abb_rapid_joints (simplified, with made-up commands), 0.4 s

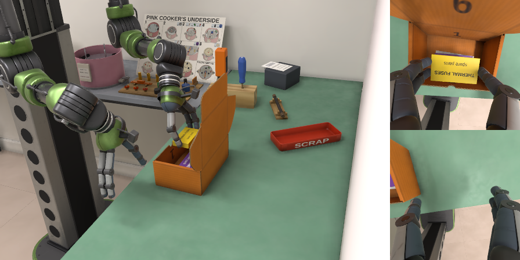R joints 19 1 98 42 -102 71, 489 -272 123, 21 1 -98, 7 -100 0, 126, tips 0 -76 146, 12 74 147, -12 74 147. L joints -28 3 94 26 -62 114, 517 -29 125, 30 4 -95, 14 -99 0, 85, tips 0 51 146, 12 -51 147, -12 -51 147. Torso joints 763. Base. Camera 1090 -875 696, -47 74 -48, 86 51 -5
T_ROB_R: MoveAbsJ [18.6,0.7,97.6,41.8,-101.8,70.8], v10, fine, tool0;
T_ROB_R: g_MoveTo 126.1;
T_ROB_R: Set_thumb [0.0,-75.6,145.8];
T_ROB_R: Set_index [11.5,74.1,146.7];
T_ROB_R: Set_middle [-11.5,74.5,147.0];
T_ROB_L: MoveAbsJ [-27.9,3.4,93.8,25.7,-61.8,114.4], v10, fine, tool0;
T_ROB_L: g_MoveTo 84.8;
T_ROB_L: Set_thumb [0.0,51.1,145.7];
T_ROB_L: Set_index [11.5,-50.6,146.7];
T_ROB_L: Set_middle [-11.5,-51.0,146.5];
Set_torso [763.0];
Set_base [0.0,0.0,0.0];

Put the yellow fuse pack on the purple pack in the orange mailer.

T_ROB_R: Set_index [11.5,74.0,146.7];
T_ROB_R: Set_middle [-11.5,74.4,147.0];
T_ROB_L: MoveAbsJ [-27.2,4.5,85.8,28.0,-56.0,110.1], v80, fine, tool0;
T_ROB_L: g_MoveTo 69.9;
T_ROB_L: Set_thumb [0.0,42.9,145.8];
T_ROB_L: Set_index [11.5,-41.2,146.8];
T_ROB_L: Set_middle [-11.5,-45.1,146.7];
Set_base [0.1,0.0,0.0];
